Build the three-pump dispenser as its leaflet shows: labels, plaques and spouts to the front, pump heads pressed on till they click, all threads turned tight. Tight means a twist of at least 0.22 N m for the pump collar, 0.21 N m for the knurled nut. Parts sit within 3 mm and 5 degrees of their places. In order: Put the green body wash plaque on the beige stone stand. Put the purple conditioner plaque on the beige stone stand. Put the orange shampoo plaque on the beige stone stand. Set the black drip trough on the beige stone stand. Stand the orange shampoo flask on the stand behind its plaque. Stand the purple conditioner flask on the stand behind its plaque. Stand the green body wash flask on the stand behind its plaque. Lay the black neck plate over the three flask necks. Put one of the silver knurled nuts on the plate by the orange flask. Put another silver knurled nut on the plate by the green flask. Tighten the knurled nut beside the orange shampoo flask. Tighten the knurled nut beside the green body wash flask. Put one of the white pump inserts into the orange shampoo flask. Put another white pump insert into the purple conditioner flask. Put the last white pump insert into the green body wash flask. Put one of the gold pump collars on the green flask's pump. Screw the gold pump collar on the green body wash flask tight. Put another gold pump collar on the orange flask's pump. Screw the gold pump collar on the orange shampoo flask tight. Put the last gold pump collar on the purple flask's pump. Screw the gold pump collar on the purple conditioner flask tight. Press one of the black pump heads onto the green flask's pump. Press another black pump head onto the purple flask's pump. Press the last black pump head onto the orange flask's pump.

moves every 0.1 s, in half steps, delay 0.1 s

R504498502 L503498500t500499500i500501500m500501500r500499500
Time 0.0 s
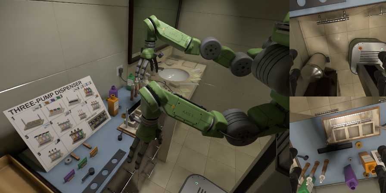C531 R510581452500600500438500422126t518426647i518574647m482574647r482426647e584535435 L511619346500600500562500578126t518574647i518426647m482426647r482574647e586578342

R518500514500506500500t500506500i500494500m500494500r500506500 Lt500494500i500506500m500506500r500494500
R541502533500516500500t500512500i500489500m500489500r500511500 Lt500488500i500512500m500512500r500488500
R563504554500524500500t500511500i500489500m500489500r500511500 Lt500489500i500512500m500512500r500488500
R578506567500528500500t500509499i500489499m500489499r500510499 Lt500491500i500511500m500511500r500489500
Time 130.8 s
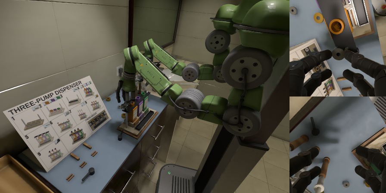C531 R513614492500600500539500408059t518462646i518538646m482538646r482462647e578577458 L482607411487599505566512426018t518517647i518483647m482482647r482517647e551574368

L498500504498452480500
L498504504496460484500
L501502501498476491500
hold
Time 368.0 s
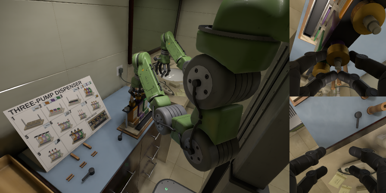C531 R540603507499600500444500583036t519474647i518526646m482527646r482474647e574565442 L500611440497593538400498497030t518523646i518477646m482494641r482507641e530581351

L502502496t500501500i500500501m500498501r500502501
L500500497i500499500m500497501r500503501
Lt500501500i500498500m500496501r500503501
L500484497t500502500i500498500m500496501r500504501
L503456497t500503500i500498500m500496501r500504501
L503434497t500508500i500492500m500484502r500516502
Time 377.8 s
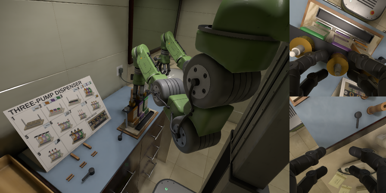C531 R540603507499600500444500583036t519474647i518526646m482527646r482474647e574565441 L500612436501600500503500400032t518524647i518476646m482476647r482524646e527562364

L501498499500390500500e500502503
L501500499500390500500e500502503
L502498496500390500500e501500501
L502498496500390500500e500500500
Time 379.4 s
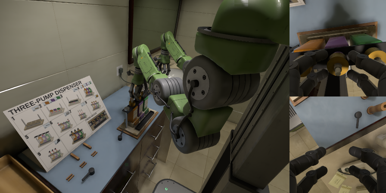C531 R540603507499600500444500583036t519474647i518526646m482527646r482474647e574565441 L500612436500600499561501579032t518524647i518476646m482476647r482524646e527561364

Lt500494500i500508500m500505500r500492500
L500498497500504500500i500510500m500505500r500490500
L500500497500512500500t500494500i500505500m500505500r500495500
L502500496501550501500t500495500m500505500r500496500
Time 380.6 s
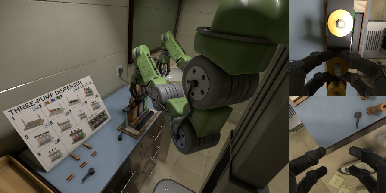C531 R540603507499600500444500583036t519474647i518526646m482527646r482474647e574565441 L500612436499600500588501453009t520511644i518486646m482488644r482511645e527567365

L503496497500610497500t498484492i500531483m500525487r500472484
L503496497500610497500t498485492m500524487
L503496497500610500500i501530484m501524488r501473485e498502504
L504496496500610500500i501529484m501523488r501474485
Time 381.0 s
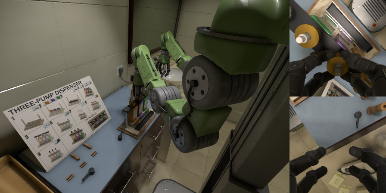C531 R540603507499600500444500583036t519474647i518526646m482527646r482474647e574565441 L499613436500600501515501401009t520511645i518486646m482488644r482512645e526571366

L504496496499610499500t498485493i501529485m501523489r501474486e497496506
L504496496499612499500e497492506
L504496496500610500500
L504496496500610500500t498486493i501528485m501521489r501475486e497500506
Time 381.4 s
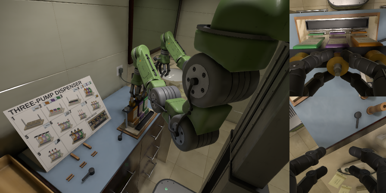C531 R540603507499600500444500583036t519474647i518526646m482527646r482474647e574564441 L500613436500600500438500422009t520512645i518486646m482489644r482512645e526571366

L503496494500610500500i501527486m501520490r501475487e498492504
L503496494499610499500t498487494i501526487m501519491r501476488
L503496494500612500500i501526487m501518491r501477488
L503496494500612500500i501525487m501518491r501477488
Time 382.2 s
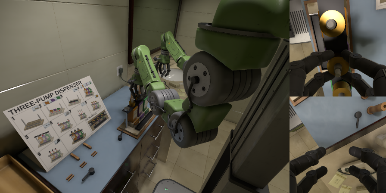C531 R540603507499600500444500583036t519474647i518526646m482527646r482474647e574564441 L500613436500600499427501569010t520512645i518486646m482489645r482512645e526575368

L502496496501610501500t498487494i502526487m502517492r502476488
L502496496501610501500i502526486m502517491r502476487
L502496496500610500500i502525487m502517492r502476488
L502496496500610500500i502525487m502517492r502477488
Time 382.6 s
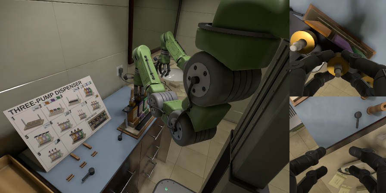C531 R540603507499600500444500583036t519474647i518526646m482527646r482474647e574564441 L500613436500600499501501600010t520512645i518486646m482489645r482512645e526578368

L502496496500602500500i502525487m502517492r502477488
L503496497500564500500i502525487m502517492r502477488
L503496497500524500500i502525487m502517492r502477488
Li502525487m502517492r502477488
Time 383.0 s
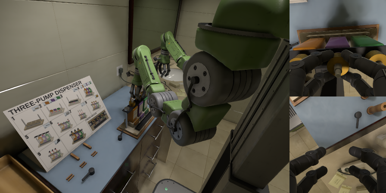C531 R540603507499600500444500583036t519474647i518526646m482527646r482474647e574564441 L500613436499600499557501582010t520512645i518486646m482489645r482512645e526578368

Li502525487m502517492r502477488
Lt498490495i502519491m502513494r502482491
L503496497501496501500t499497499i501507498m501504499r501494498
Lt500501500i500499500m500499500r500501500
L502496496501494499500t500501500r500501500
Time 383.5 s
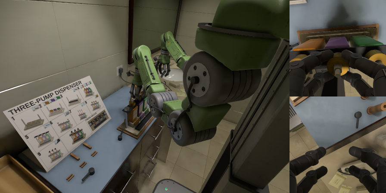C531 R540603507499600500444500583036t519474647i518526646m482527646r482474647e574564441 L500613436499600499557501582011t520513645i518485646m482488645r482512646e526578368

L500498497501488499500t500502500i500500499m500499500r500502500
L501498499500452500500t500502500i500499500m500498500r500502500
L501498499500412500500t499506500i500495500m500494500r500507500
L500498497500392500500t499509500i500492500m500491500r500511500
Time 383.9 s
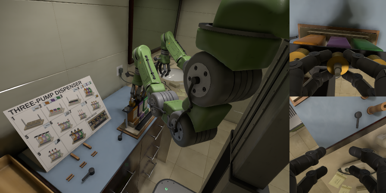C531 R540603507499600500444500583036t519474647i518526646m482527646r482474647e574564441 L500613436499600500534501594018t520516646i518482646m482485646r482515646e526577368

L500498497500390500500i500492500m500491501r500509501
L502500496500390500500t499504501i500496500m500495501r500504501
L502498496500390500500
L502498496500390500500i500501500
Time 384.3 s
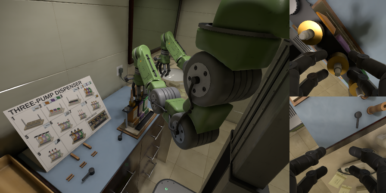C531 R540603507499600500444500583036t519474647i518526646m482527646r482474647e574564441 L500613436500600499454501589033t519524646i518475646m482476646r482524647e526572367

L500498497500390500500
L500500497500390500500
L500498497500390500500
L500498497500392500500
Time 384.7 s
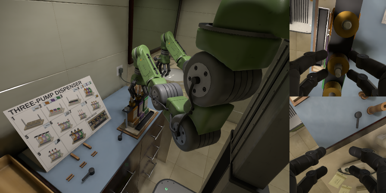C531 R540603507499600500444500583036t519474647i518526646m482527646r482474647e574564441 L500613436500600499403501526033t518524647i518476646m482476646r482524647e526567366

L500498497500390500500
L502498496500390500500
L502498496500390500500
L500498497500392500500e500490500
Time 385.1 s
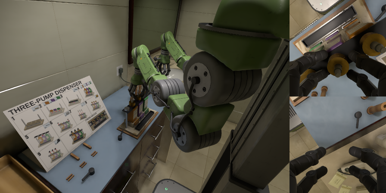C531 R540603507499600500444500583036t519474647i518526646m482527646r482474647e574564441 L500613436501600500416500446032t518524647i518476646m482476646r482524647e527562365

L500498497500392500500e499500501
L500498497500390500500e499504501
L500498497500390500500e501504501
L502500496500390500500e500500500
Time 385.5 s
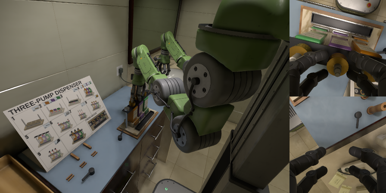C531 R540603507499600500444500583036t519474647i518526646m482527646r482474647e574564441 L500613436501600500482500402032t518524647i518476646m482476646r482524647e527561364

L503500497500390500500e501500501
L503498497500390500500e501500501
L500498497500390500500e500502503
L500498497501390501500e500502503
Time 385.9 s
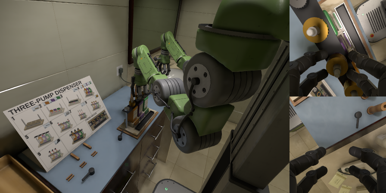C531 R540603507499600500444500583036t519474647i518526646m482527646r482474647e574564441 L500613436500600500551500414032t518524647i518476646m482476646r482524647e527561364

L500498497501390501500e501498501
L502498496500390500500e500500503
L502500496500390500500e498500504
L502500496500390500500e500500503
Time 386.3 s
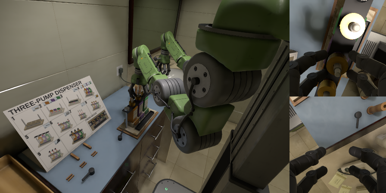C531 R540603507499600500444500583036t519474647i518526646m482527646r482474647e574564441 L500613436500600500599500490032t518524647i518476646m482476646r482524647e527561364

L501498499500390500500e500496503
L501498499500390500500e500498503
L500498497500398500500
L502498496500436500500
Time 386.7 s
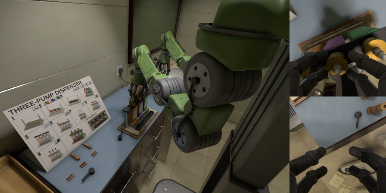C531 R540603507499600500444500583036t519474647i518526646m482527646r482474647e574564441 L500613436500600500575500566032t518524647i518476646m482476646r482524647e527561364

L500498497501476501500
hold
hold
L502498496500504500500t500497500i500502500m500502500r500497500
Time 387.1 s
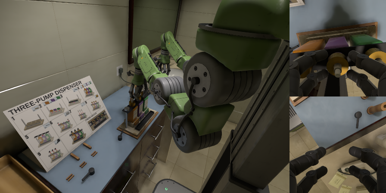C531 R540603507499600500444500583036t519474647i518526646m482527646r482474647e574564441 L500613436499600500561500579032t518524647i518476646m482476646r482524647e527560364

Lt500491500i500508500m500508500r500495500
L500498497500504500500t500495500i500510500m500510500r500495500
L500498497500512500500t500495500i500504500m500505500r500495500
L502498496500550500500t500496500i500504500m500504500r500495500
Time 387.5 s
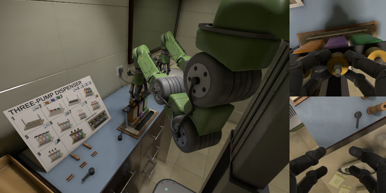C531 R540603507499600500444500583036t519474647i518526646m482527646r482474647e574564441 L500613436499600500564501577019t518518647i518483647m482483647r482519647e527560364

L503500497500588500500t500493498i500509497m500509497r500491497
L503500497500606500500t500483492i500527487m500525488r500475488
L502498496500610500500t500473484i500539475m500537476r500463477
L502498496500610500500i500539475m500537476
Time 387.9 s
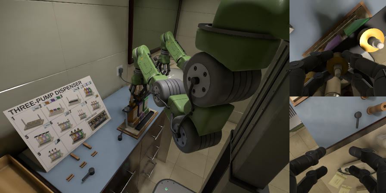C531 R540603507499600500444500583036t519474647i518526646m482527646r482474647e574564441 L500613436499600500597501523012t519513645i518485646m482488645r482513645e527562364

L503496497501610499500t499477487i500537477m500533479r500468480
L504496499501610499500t498479488i500535479m500531481r500470481
L504496499501610499500t497480489i500534480m500529482r500471482
L506496497500610500500i500534481r500472483
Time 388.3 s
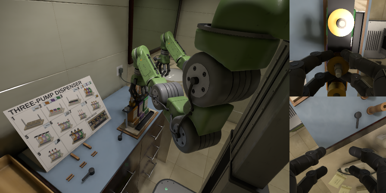C531 R540603507499600500444500583036t519474647i518526646m482527646r482474647e574564441 L499613436500600500588500453010t521512644i518486645m482490644r482511645e527566364

L506496497500612500500t497480490i500533481m500529483
L506496497501612499500
L504496496500610497500
L504496496500610497500t497481490i501532482m501528484r501473484
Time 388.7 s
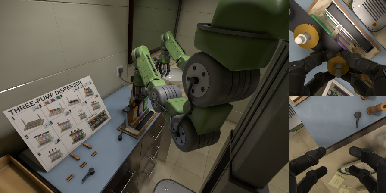C531 R540604507499600500444500583036t519474647i518526646m482527646r482474647e574564441 L499613436500600500525500403010t520512645i518486645m482490644r482511645e527569365

L506496495500610500500t497482490i501532482m501527484r501474485
L506496495500610500500t497482491i501531483m501526485r501475486e497502506
L505496493499612499500t497483491i501530484m501525486r501476486e497492506
L505496493499612499500i501530484m501525486r501476487e497492506
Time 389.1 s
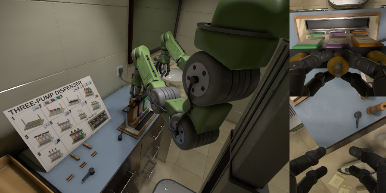C531 R540603507499600500444500583036t519474647i518526646m482527646r482474647e574564441 L500613436500600500438500422010t520512645i518486645m482490644r482511645e526572366

L505496493500610500500i501530484m501524486r501476487e497496506
L503496494500610500500i501530484m501524487r501476487e497498506
L502496493499610499500i501531483m501524487r501476487e497496506
L502496493499610499500i501531482m502525486r502475486e497494506
